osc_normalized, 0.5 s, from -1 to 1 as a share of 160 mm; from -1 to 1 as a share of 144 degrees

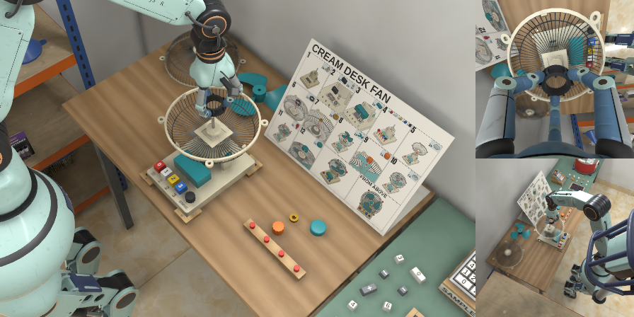R 434 -158 249, 1 -1 -100, -76 65 -1, 42, tips 0 -26 146, 27 15 147, -25 15 146. Base. Camera -75 -794 1168, 39 43 -81, 74 -67 0

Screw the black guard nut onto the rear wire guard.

[-0.003, 0.053, -0.385, -0.001, 0.002, 0.010, 0.62, 0.000, 0.000, 0.000, 0.000, 0.000, 0.000, 0.000, 0.000, 0.000, 0.000, 0.000, 0.000]
